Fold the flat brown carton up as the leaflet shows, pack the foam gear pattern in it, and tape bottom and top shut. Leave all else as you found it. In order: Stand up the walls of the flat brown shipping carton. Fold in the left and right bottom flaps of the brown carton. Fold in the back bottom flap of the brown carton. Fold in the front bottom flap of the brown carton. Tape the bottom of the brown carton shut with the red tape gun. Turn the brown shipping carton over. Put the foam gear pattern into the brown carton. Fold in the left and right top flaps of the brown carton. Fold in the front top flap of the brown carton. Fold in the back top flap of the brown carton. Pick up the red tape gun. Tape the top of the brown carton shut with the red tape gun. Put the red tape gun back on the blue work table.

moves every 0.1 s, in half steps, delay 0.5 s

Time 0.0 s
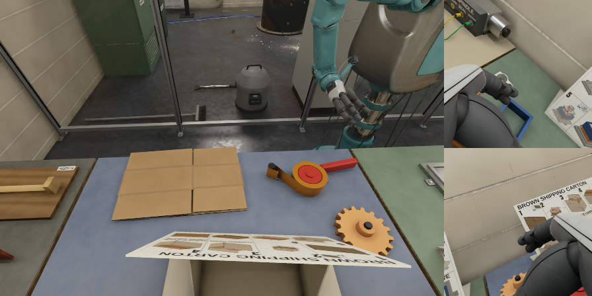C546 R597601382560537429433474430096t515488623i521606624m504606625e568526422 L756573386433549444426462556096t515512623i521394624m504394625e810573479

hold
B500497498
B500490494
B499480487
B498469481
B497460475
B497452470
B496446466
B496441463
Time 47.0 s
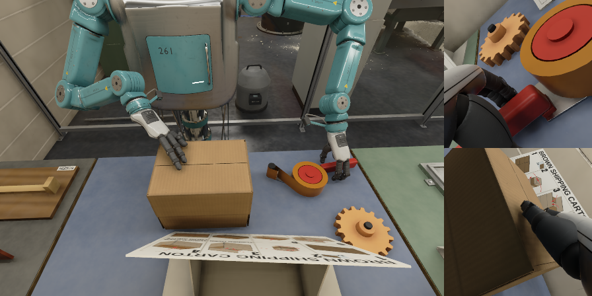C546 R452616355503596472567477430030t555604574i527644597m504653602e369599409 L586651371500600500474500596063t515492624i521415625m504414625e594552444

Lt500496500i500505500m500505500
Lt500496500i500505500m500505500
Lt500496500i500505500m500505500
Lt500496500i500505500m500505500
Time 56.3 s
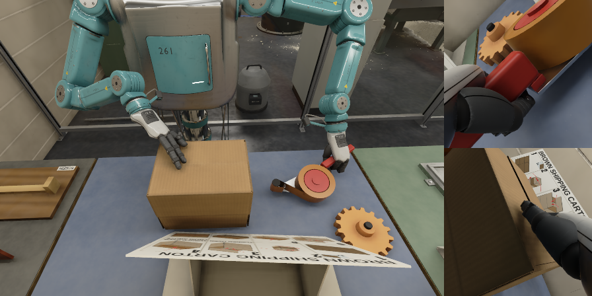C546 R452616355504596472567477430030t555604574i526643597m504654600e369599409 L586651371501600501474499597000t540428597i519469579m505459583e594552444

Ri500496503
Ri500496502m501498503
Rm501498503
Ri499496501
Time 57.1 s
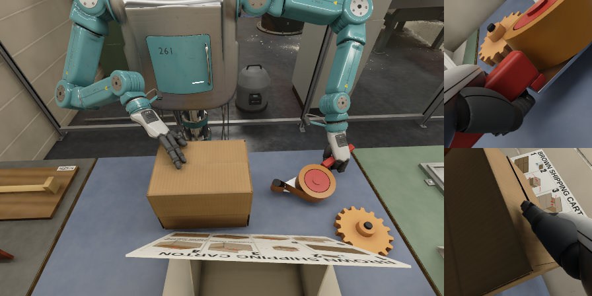C546 R452616355504596471567476429030t555604574i527643598m505653601e369599409 L586650371501600501474499597000t540428597i519469577m505459583e594552444

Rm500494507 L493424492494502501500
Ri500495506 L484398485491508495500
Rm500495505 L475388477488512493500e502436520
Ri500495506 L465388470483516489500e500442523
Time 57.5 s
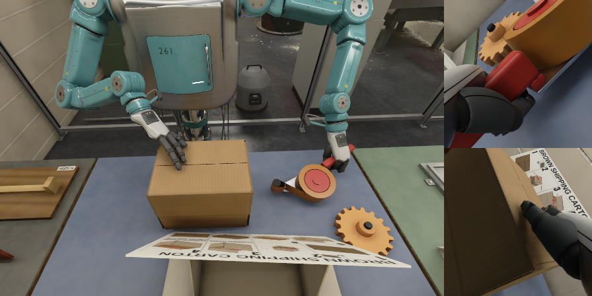C546 R451616355503596472567477429030t555604574i527644594m505654601e369599409 L586650371501600501474499597000t540428597i519469577m505459583e594552444

Ri500495506 L461390466479520488500
Ri500495507m500495506 L457394468480520487500
L459390465480520487500
Rm499494506 L459390465480520487500
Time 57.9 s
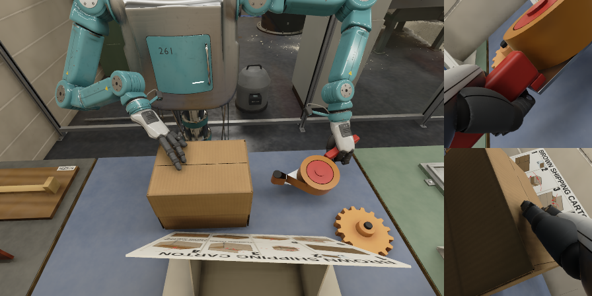C546 R451616354503596472567477429030t555604574i527643595m505654601e369599409 L585636369503600498476503597000t540428597i519469577m505459583e595541445

Ri500494507m499495505 L459392465480520487500
L460394463480520487500
L460394463480520489500
Ri500495506 L459394465480520489500
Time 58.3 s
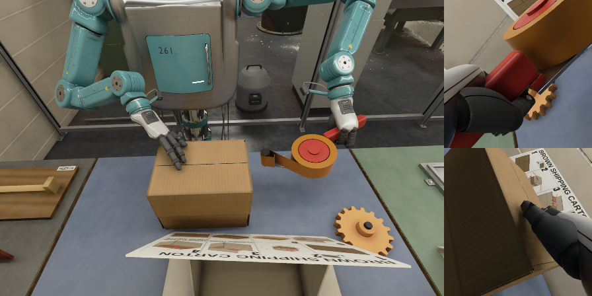C546 R451616354503596472567477429030t555604574i527643596m505654601e369599409 L577613362513598485490517598000t540428597i519469577m505459583e595530449

L456394465480520487500e502504501
L456398465478522485500e502512494
Ri501495506m500495505 L449408464477524484500e505526481
Ri501495505 L435428463474528482500
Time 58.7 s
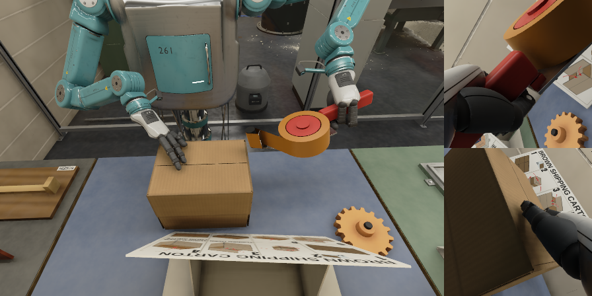C546 R451616355503596472567477429030t555604574i526643597m504653602e369599409 L569590354521593469508530595000t540428597i519469577m505459583e594524451

Ri501496505 L423446461469532478500
Ri501495505 L416456461466534475500
Ri501496505 L413460461464536474500
Ri501495506 L410460461464538474500
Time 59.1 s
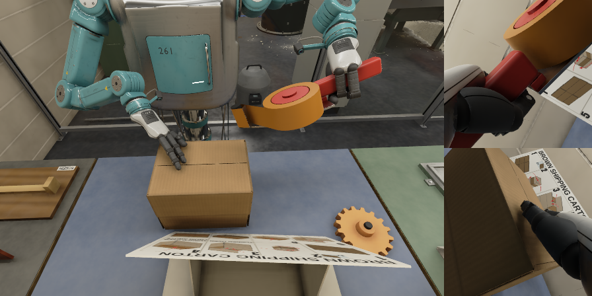C546 R451616355503596472567477429030t555604574i526644597m504653602e369599409 L560567346526584452527541587000t540428597i519469577m505459583e594524451

Ri501496505 L409462460464538474500
Ri501495506 L410464461464538474500
Ri501494506m500495506 L413466461467538474500
Ri501495505 L413466461467536474500
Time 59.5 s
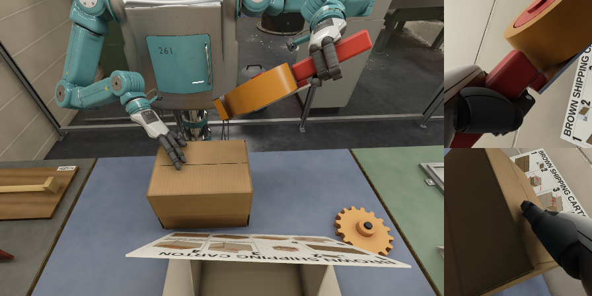C546 R451616355503596472567477429030t555604574i527644597m504653602e369599409 L545554338527567430553550568000t541428597i518469577m505459583e595545440

Rm500496505 L413464461466538475500
Ri501495504 L414464460467538474500
Ri501494505 L414466460470536473500
Rm500496504 L412470463472534475500
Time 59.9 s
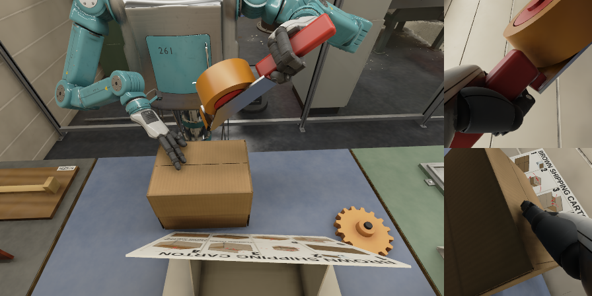C546 R451616355503596472567477429030t555604574i527644597m504653602e369599409 L525544329516540410580549536000t541428597i518469577m505459583e588560425

L409476470478528477500
Ri500496505 L399486483489516481500
L389496495497508485500
L383504501501502486500
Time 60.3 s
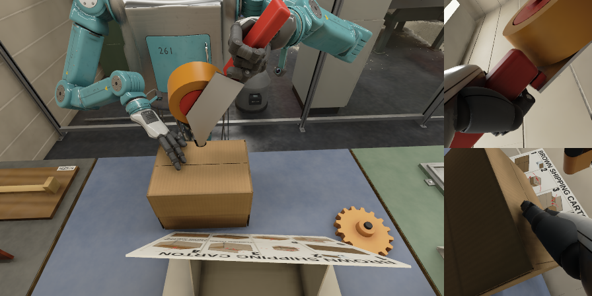C546 R451616355503596472567477429030t555604574i527644596m504653602e369599409 L505536320496514401594534501000t541427596i518469577m505459583e582559410

Ri500493507 L384504504504500485500
L383504506504500485500
L383506506503500487500
Ri500493508 L387516507503498487500
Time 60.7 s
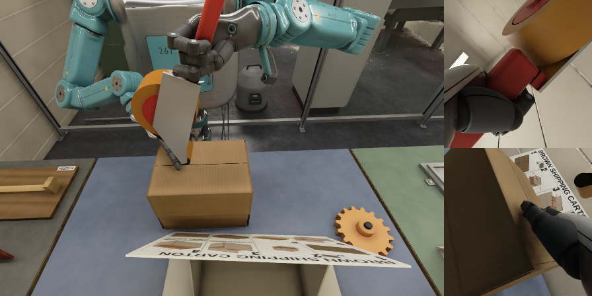C546 R451616354503596472567477429030t555604574i527643596m504653602e369599409 L484530314478499403597514478000t541427596i518469577m505459583e574548396

L396532509504498488500
L410554510504500488500
Ri500493507 L430578510503500490500
L457596512503500493500
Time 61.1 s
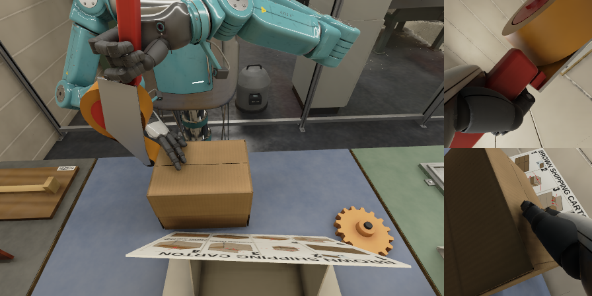C546 R451616354503596472567477429030t555604574i527643596m504653602e369599409 L458530315476501403597501477000t541427596i519469577m505459583e555549382

L484598513502500494500
L513586513
L530564514501500498500
L541536513
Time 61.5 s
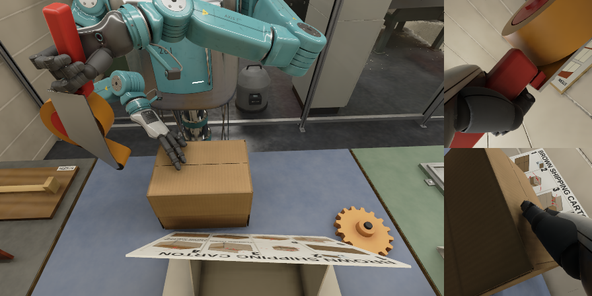C546 R451616355503596472567477429030t555604574i527644597m504653602e369599409 L435537317477505403597492477000t541427596i519469577m505459583e535551374

Ri500493508 L544516512500500500500
L539504509499500502500
Rm501496504 L529500505500500503500
L514498501500500503500
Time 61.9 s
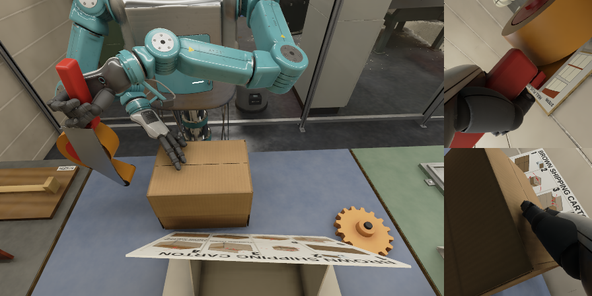C546 R451616354503596472567477429030t555604574i527643597m504653602e369599409 L431557319478506403597487478000t541427596i519469576m505459583e532563377

Ri500494507m501497504
hold
Ri501495506
Ri500494506m500497503
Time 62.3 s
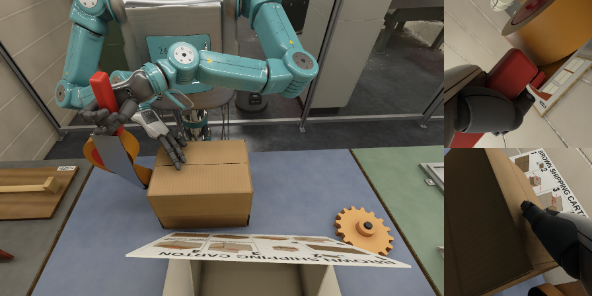C546 R451616355503596472567477429030t555604574i527644597m504653602e369599409 L439562322478505403596486478000t541427596i519469576m505459583e541568381

Ri500493507m500498503
Ri500494506 L502502501
hold
Rm500495505
